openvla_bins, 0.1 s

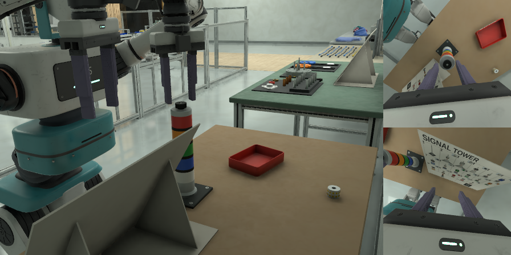R -180 -43 687, 4 94 33, -31 32 -89, 76. L -30 -79 899, 4 94 33, 91 -17 38, 56. Base. Camera 1265, -4 -94 -33

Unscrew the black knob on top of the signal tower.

128 128 128 128 128 128 151 128 130 128 128 128 129 111 128 128 128
